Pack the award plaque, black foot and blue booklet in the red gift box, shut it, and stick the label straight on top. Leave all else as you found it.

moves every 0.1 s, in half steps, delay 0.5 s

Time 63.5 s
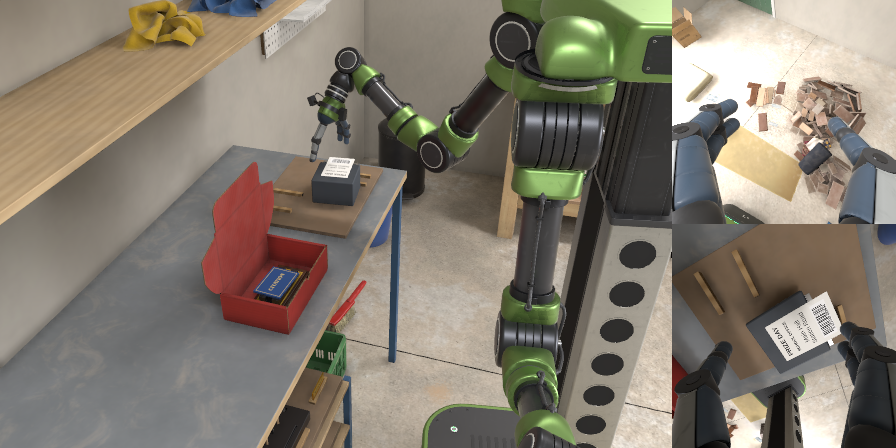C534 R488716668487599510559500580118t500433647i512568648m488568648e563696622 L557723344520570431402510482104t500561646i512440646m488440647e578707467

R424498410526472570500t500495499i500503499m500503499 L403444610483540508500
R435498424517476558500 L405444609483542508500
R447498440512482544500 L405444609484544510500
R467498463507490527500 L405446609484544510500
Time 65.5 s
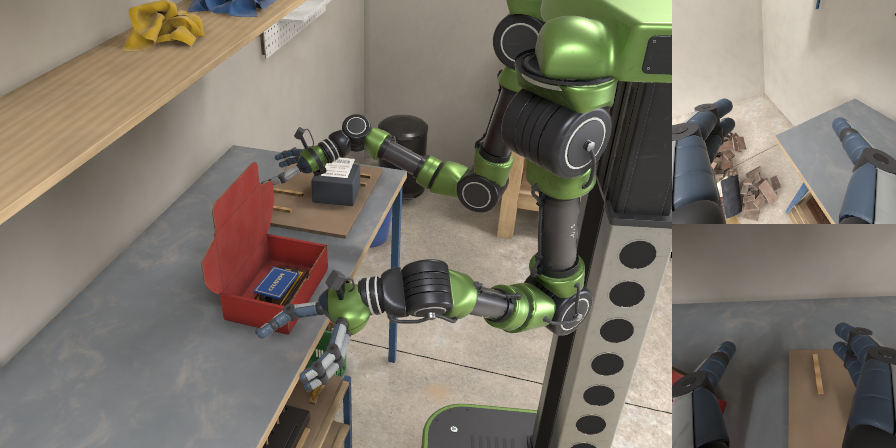C534 R455714633412543522524500597110t500436646i512563647m488563647e583707597 L476681437421527445443501582110t500564645i512437646m488437647e597706490

L428490639498540513500
L430494640498540510500
L431496642500538508500
L434498642498538507500
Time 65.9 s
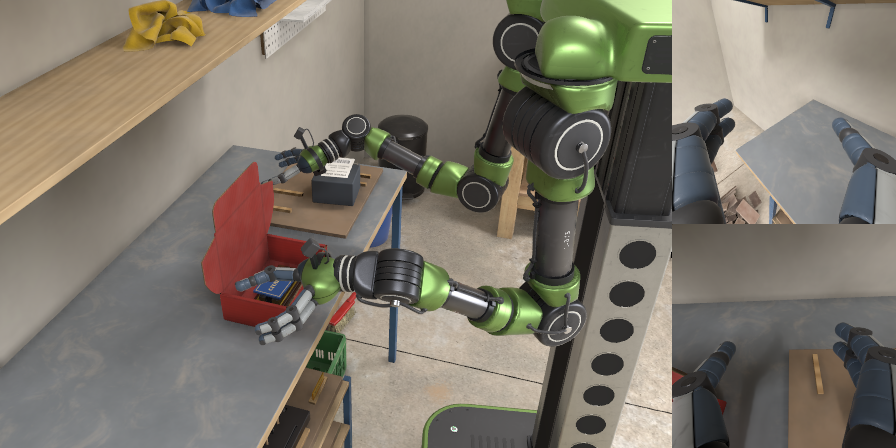C534 R455714633412543522524500597110t500436646i512563647m488563647e583707597 L462677459408519466465501594110t500564645i512437646m488437647e592707485

L437502645500536506500
L439506645501536504500
L442508645501534504500
L444510646501532501500
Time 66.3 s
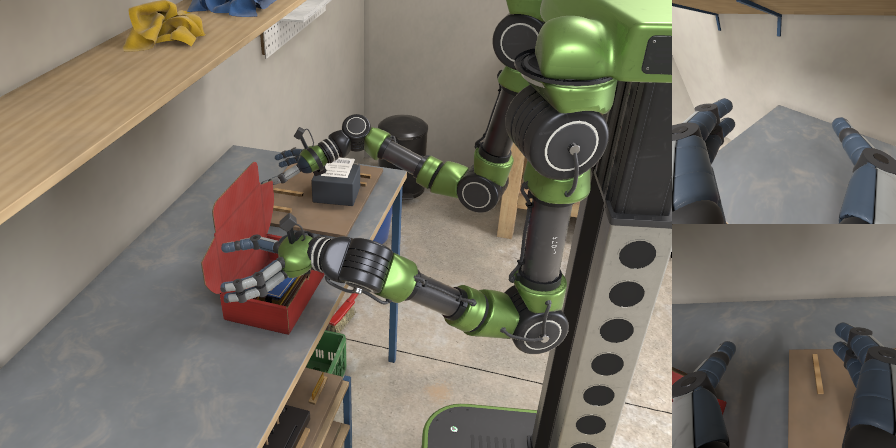C534 R455714633412543522524500597110t500436646i512563647m488563647e583707597 L450675482402512487487501599110t500564645i512437646m488437647e583708481

L447512646500530500500
L449512641501528499500
L452510629500524497500
L461508604500520497500
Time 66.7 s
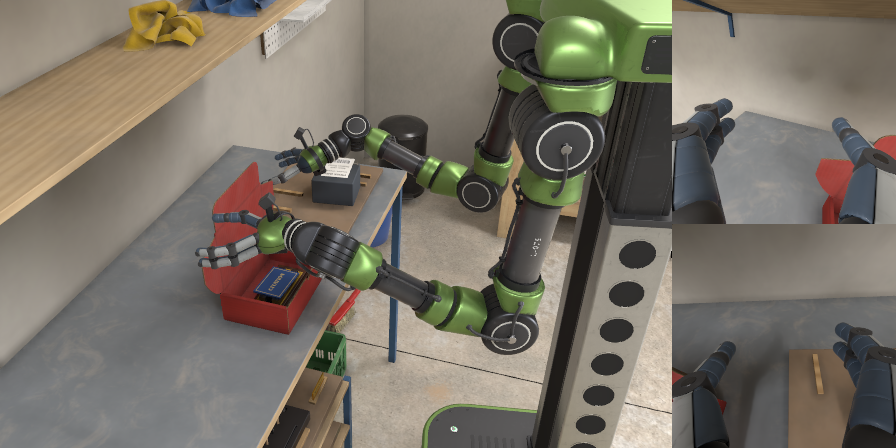C534 R455714633412543522524500597110t500436646i512563647m488563647e583707597 L439676506401508507507501600110t500564645i512437646m488437647e571707481

L472504577500514497500
L485502545
hold
L500498506500502500500
